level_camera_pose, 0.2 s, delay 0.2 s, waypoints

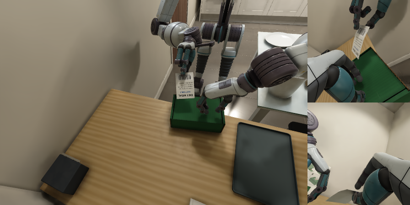R 69 445 488, -26 52 -81, -34 -84 -42, 3, tips 21 37 153, 25 67 155, 9 54 93. L 174 530 353, -3 100 -7, 98 1 -21, 25, tips 21 -35 153, 30 -80 155, 5 -81 154. Base. Camera 1500, -10 79 60, 99 13 0
R517611372474552419466416458003t500500500i500500500m500500500 L543633338497600493598501479025t500500500i500500500m500500500 B500500500

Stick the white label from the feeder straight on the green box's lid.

R517612372473552419465416458000t501514497i502490496m500500494 L553633361497599484598500482024i500499500
